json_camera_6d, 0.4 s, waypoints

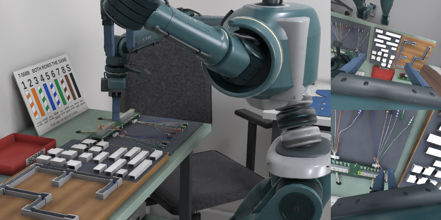R -146 19 1626, -5 96 26, 11 26 -96, 11. L -110 -156 1353, 0 96 29, -35 27 -90, 110. Base. Camera 1376, 1 -96 -29
{"right": {"position": [-0.146, 0.019, 1.626], "rotation": [0.993, 0.016, 0.116, 0.108, 0.263, -0.959], "gripper": 0.011}, "left": {"position": [-0.110, -0.156, 1.353], "rotation": [0.939, 0.106, -0.329, -0.345, 0.274, -0.898], "gripper": 0.110}, "base": [0.000, 0.000, 0.000]}

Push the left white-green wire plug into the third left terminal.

{"right": {"position": [-0.120, 0.028, 1.605], "rotation": [0.941, -0.258, -0.219, -0.147, 0.270, -0.952], "gripper": 0.011}, "left": {"position": [-0.110, -0.155, 1.353], "rotation": [0.939, 0.106, -0.329, -0.345, 0.275, -0.897], "gripper": 0.110}, "base": [0.000, 0.000, 0.000]}
